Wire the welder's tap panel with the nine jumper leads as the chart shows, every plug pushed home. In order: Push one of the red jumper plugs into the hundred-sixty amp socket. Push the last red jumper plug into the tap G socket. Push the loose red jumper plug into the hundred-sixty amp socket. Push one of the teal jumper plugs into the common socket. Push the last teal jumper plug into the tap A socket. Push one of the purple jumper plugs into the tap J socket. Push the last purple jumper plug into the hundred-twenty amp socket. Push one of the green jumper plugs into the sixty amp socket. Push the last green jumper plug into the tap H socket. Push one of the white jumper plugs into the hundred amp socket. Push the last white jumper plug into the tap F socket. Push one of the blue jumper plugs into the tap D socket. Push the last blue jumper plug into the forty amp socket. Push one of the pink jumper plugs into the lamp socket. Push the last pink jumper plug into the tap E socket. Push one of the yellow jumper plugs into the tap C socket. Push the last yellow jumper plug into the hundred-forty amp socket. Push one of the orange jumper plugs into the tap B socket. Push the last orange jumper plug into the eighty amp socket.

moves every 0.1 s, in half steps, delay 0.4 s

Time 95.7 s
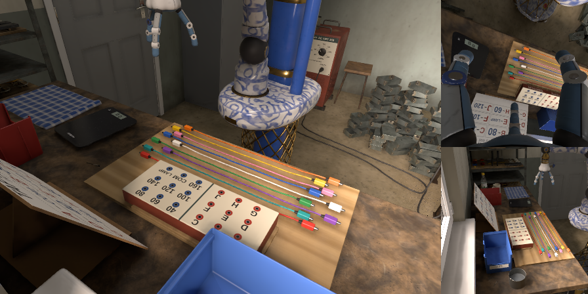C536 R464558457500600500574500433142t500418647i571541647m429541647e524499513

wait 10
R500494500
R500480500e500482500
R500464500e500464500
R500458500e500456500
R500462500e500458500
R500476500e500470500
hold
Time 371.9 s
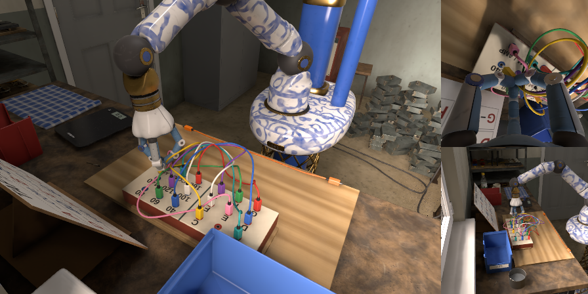C536 R471606377512599494588486455001t500493630i509503633m491503633e505517446

R496504498502500502500
R492500504
R488498506502500504500
R484498508504500506500
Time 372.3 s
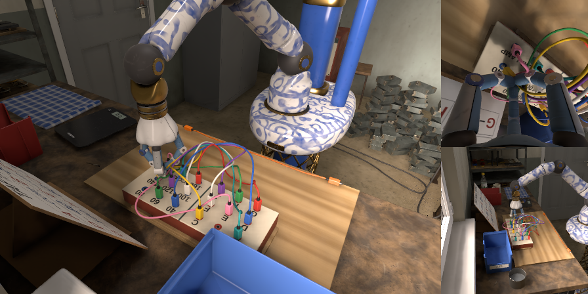C536 R471609376508600496589492455001t500493630i509503633m492503633e505518444

R482500512504500506500
R482500512504500506500t500505497i489495492m511495492
R484502512504500506500
R486504510504500504500
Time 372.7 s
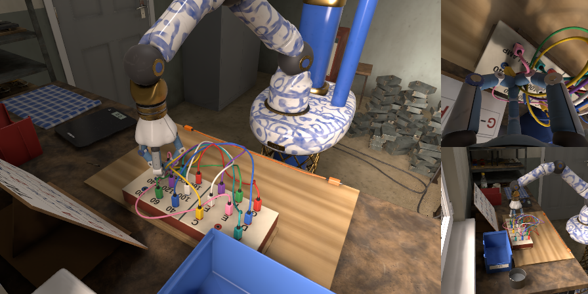C536 R469608376505600497589494455001t500493630i509503633m492503633e505517444

R488508508
R492512506502500502500
R496516504
R500520502
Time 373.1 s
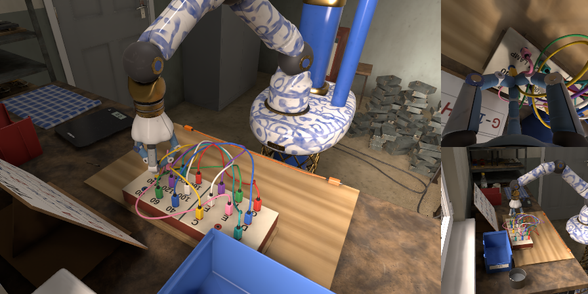C536 R466607378501600500589499455001t500493631i509503633m491503633e506517443

R500524502
R498524502
R498522502
R498522502
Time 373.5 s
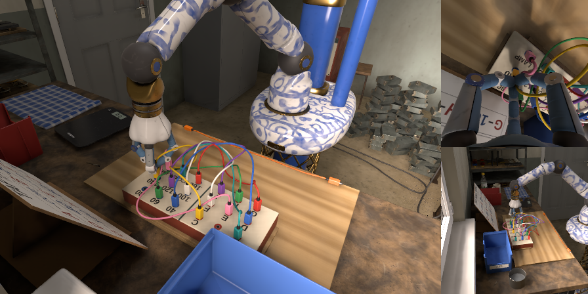C536 R465608379500600500589500455001t500493631i509503632m491503632e506517443

hold
hold
R498510502t500504498i490496494m510496494
R500498502t500499500i496499497m504499497
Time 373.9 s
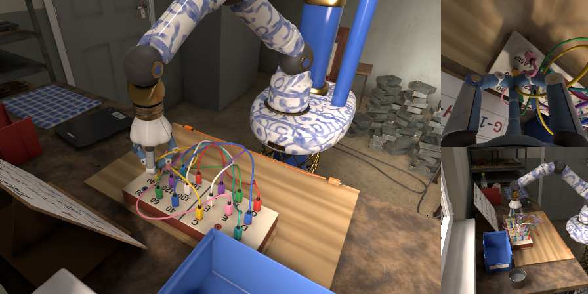C536 R465609379499600500589501455002t500493630i509503631m491504632e505518443

R500496502t500493502i503503500m497503500
R500496502t500491502i506505501m495505501
R500492502t500492502i506505501m494505501
R500486500i506504502
R498472502i505503501m498501500
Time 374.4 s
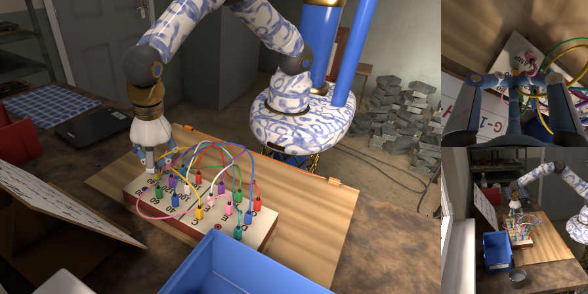C536 R465609379500600501589500455005t500489631i509505631m490504632e506517443

R492456504
R472442514
R458434526500502498500i500499500
R490432530500510492500i498498500
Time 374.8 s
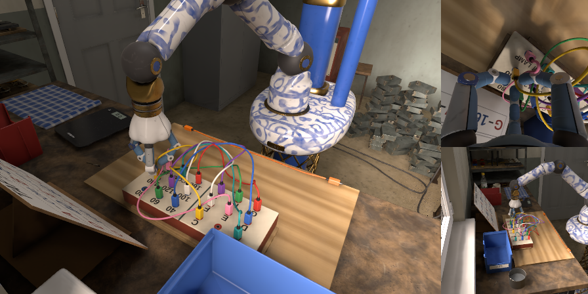C536 R465604379500600501589500455019t500484632i515510633m485508633e506516444

R540436526502520488500
R582446518502524484500
R608458510502526480500
R618468506502528480500
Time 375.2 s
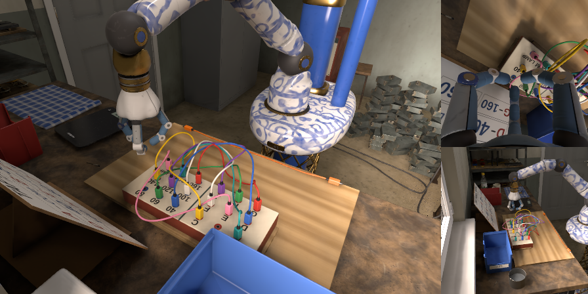C536 R460592383502600500588498452019t500483633i516510633m485508633e507514447

R622478506502528478500
R624486506502528478500
R624492506502528478500
R626498506502528478500
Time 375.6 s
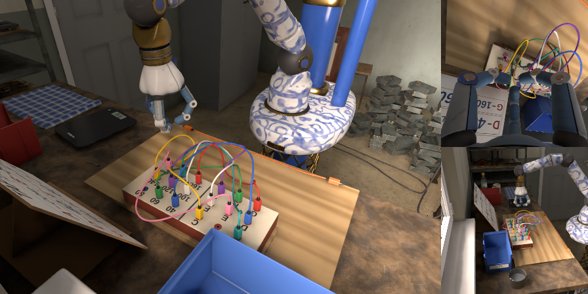C536 R481582386514599500576489436018t500483633i515508633m485508633e518503453

R626504506502528478500e546474524
R626514508502528476500
R622522508502528478500
R620532506502528478500
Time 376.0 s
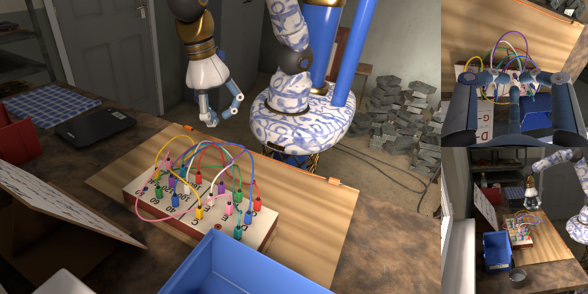C536 R509580388528596496559480422018t500483633i515508633m485508633e530495458

R620540506500526478500
R614550508500526480500
R612558508502526482500
R610562508502524482500
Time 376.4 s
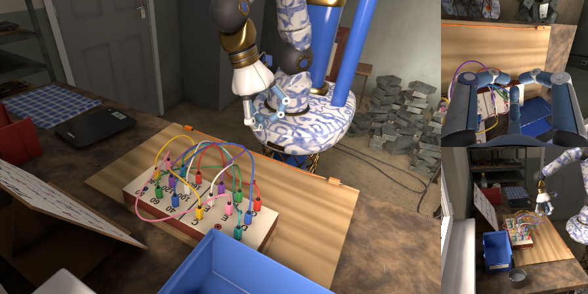C536 R536584389541591491538474411018t500483633i515508633m485508633e540490462

R604564508500524482500
R582568508500520486500
R558568508502514490500
R532558504500508494500
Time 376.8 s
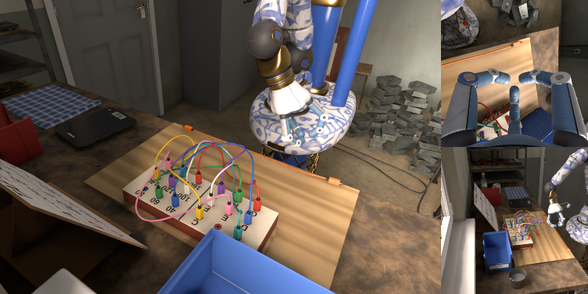C536 R561596391551584483517471406018t500483633i515508633m485508633e544489461

R512546504
R504528504
R502512502
R500504500
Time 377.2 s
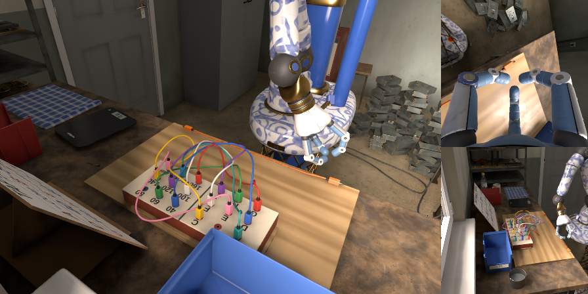C536 R575610392555580478504471405018t500483633i515508633m485508633e535494454

hold
hold
hold
R508518496
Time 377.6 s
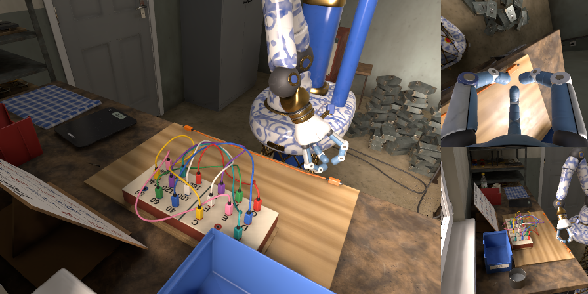C536 R575614392555580477504470405018t500483633i515508633m485508633e531496452

R514538492
R512540492
R508534496
R504526500
R500518500
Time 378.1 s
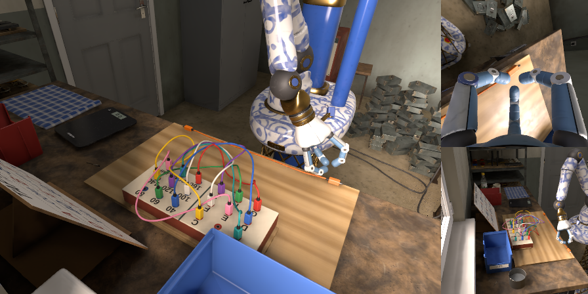C536 R577618391556580477504470405018t500483633i515508633m485508633e526500448

R500512500
R500508500
R500504500
hold
